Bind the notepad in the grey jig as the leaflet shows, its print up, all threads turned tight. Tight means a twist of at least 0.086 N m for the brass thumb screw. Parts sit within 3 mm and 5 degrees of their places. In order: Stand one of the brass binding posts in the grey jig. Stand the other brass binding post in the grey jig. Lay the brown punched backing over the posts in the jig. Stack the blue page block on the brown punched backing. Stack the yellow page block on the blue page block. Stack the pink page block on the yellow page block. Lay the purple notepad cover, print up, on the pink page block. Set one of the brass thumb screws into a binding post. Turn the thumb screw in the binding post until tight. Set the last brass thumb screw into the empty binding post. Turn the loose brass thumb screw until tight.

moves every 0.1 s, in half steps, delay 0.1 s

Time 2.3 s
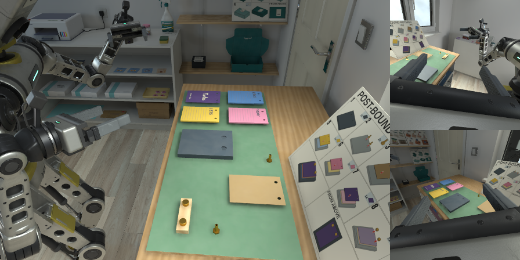C536 R449586382569507572571477434110e390651345 L435582495526507404404508475110e377635541

hold
B505500497
B516500488
B532499476
B546499465
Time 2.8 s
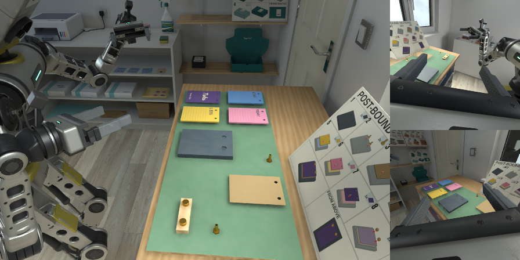C536 R453585380572506570569477431110e393651346 L443582494523507403403508478110e387635542

R504502499 L506502499 B555498459
B557498457
L500500498 B554498459
B546498465
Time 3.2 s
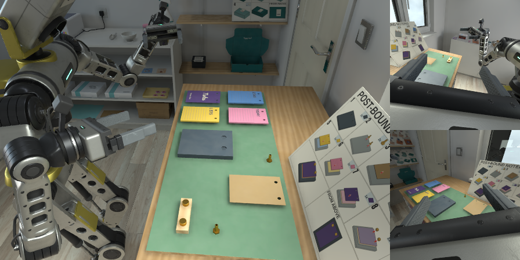C536 R467586373579507561561477424110e402651346 L470582487512507401401508489110e415635541

B534499474
B519500485
R498498502
L495498503
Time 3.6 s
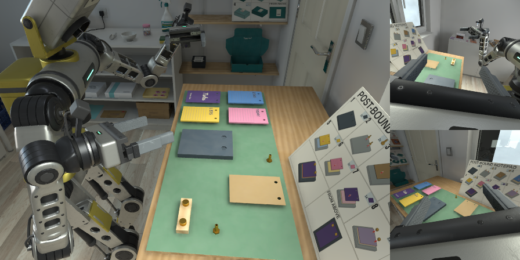C536 R475586368583507556556478420110e409651345 L486582482505507400400507496110e438635539

hold
hold
hold
hold
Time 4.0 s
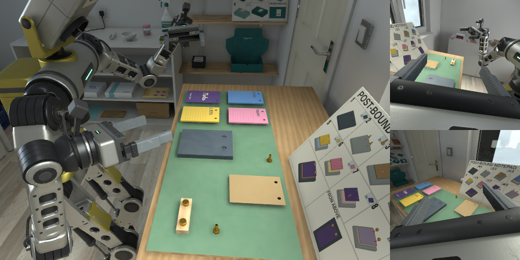C536 R475586368582507556556477420110e409651345 L485582482505507400400508495110e438635539

hold
R502500500
R505502505502498502500
R510502510503496507500
R515502515504494511500e518490489
R520504520506492513500e525488489
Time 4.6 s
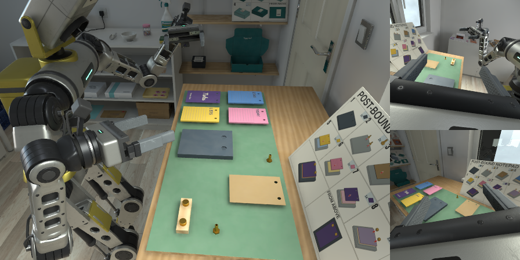C536 R476586369582508557558479421110e409650344 L485582482505507400400508495110e438635539

R526508525505492517500e527486487
R529512528504492521500e528480481
R532514533505492525500e531476479
R534518535504494529500e533472478
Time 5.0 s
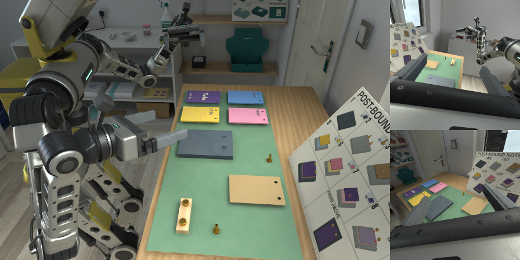C536 R481587375576516563564490424110e415647341 L485582482505507400400508495110e438635539

R535524538502494531500e533468478
R538530536499498535500e533464476
R538536534497502538500e534460474
R537544530494506540500e532456474
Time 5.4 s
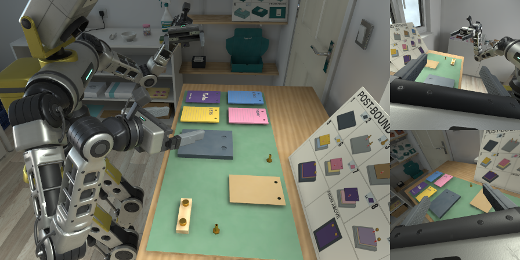C536 R489592383568532566568507427110e422640336 L485582482505507400400508495110e438635539

R534550523492510541500
R532556514490516543500
R532562504488520540500e519452475
R530566492486526540500e515452476
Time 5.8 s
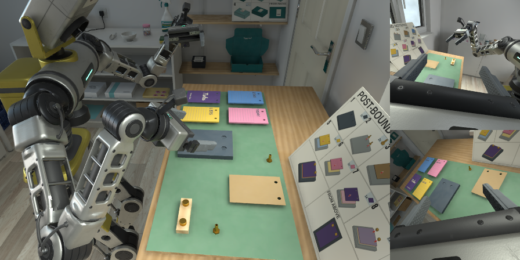C536 R497603388559555559558522421110e429630331 L485582482505507400400508495110e438635539

R524566480484530538500e512452478
R520566469483534535500e507454477
R516566458482536531500e502454478
R512562447482536527500e498456479
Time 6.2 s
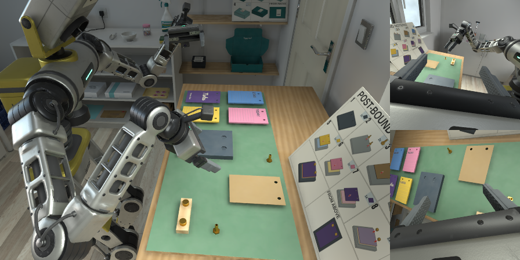C536 R502617384551577539532525409110e432620326 L485582482505507400400508495110e438635539

R507558442483538525500e497460483
R504554438484538521500e493466484
R500546437482536517500e494466487
R498540438485534515500e494470489
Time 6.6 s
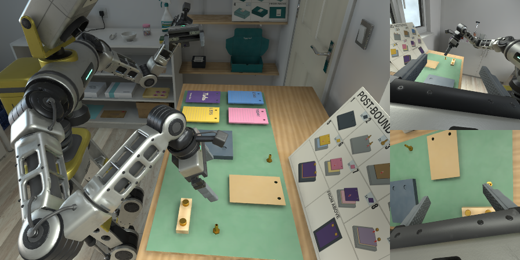C536 R504630372543589515501516401110e431612322 L485582482505507400400508495110e438635539

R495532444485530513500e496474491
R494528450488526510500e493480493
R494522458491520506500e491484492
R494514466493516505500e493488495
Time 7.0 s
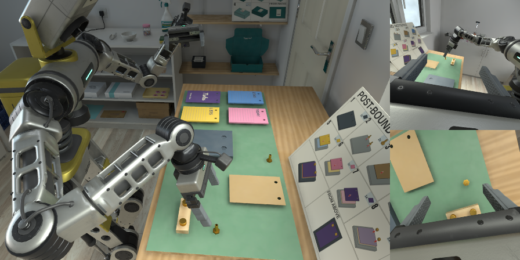C536 R503638360535594497478505403110e429606320 L485582482505507400400508495110e438635539

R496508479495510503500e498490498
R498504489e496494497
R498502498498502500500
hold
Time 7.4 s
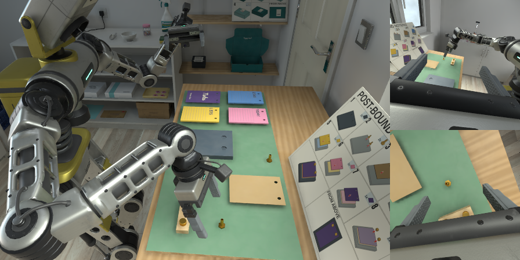C536 R503640355532594490470500405110e428604319 L485582482505507400400508495110e438635539

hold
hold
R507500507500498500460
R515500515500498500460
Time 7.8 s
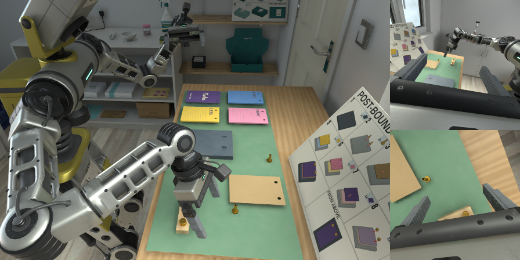C536 R503640355532594490469500405110e428604319 L485582482505507400400508495110e438635539

R529500528500500502460
R539500540500500502461
R543502543
R539504538
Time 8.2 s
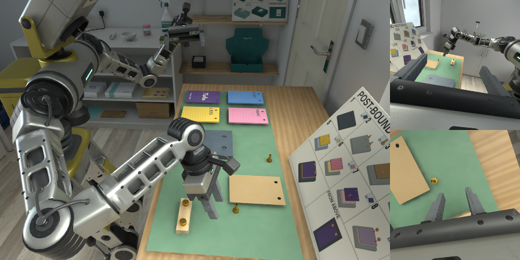C536 R508640361531594490470500405032e436609324 L485582482505507400400508495110e438635539

R528518524
R519536508
R515548499
R513550494
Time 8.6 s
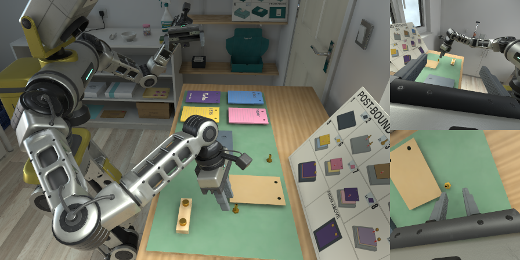C536 R515644366531594490470499405031e443612329 L485582482505507400400508495110e438635539

R509534496
R503520496
R503520496500500502469
hold
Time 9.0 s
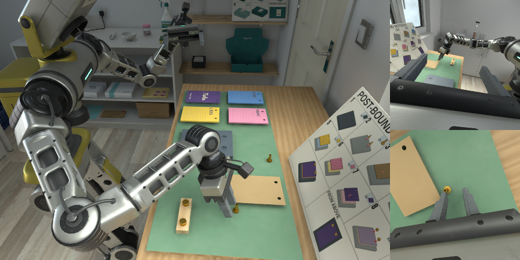C536 R516649366533594490470500404031e442614329 L485582482505507400400508495110e438635539

hold
hold
hold
hold
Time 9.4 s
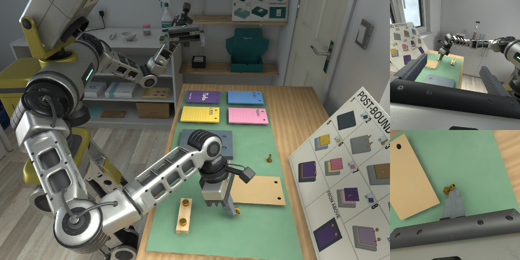C536 R517652365532594490470500404000e442615329 L485582482505507400400508495110e438635539

hold
hold
R500492500
R500482500
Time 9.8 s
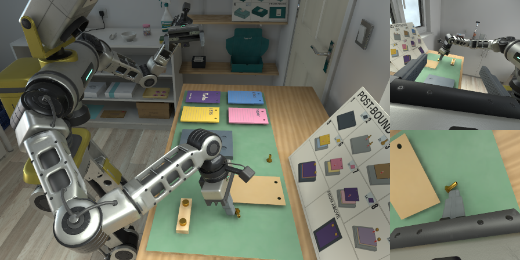C536 R517651365532594490470500405000e442615329 L485582482505507400400508495110e438635539

R500462500
R500450500502504502500
R502456500504516509500
R504472499509528518532
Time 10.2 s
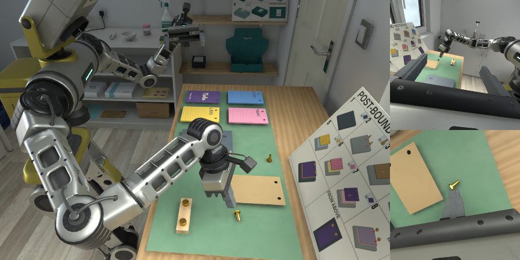C536 R517643365530595490468500405000e444612330 L485582482505507400400508495110e438635539

R507488497513544527500e545484531
R508498500520558534500e546464527
R508502500526564536500e537452519
R509500496530566532500e524460513
